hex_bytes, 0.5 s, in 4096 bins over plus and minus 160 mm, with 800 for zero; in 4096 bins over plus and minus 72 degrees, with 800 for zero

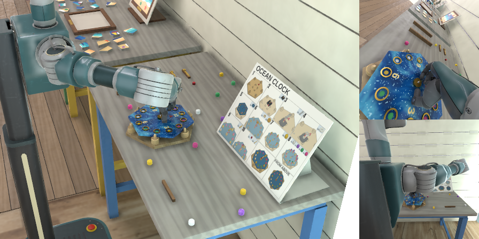R -62 1006 1535, 3 100 0, -17 1 98, 18, tips 17 24 106, 17 70 108, 6 44 74, -10 40 64, -21 39 59. Base. Camera 1049, 0 55 83, 100 0 0

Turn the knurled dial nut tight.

82281D8007E980C2FFCF5800800800800800800800800800800805812800800800800800800
